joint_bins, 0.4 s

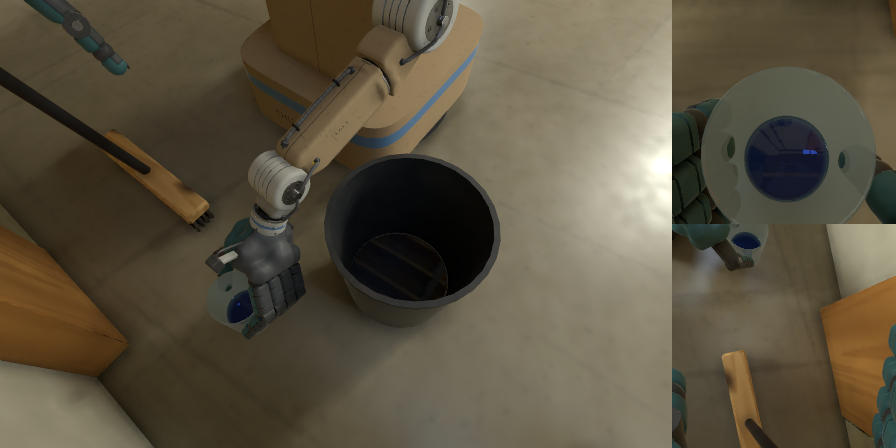R joints 53 3 105 19 -113 36, 650 -57 496, 27 31 -91, 95 -22 20, 156, tips 0 -96 181, 43 93 184, 14 93 184, -14 93 184, -43 93 184. L joints 31 8 65 2 -39 100, 679 247 145, 58 0 -81, 2 -100 1, 84, tips 0 59 180, 43 -51 183, 14 -51 183, -14 -51 183, -43 -51 183. Torso joints 87. Camera 706 548 833, -33 -34 -88, -63 77 -7

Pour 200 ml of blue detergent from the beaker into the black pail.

128 128 128 128 128 128 255 128 128 128 128 128 128 128 128 128 128 128 128 128 128 128 146 127 69 125 169 132 114 128 128 128 128 128 128 128 128 128 128 128 128 128 128 128 128
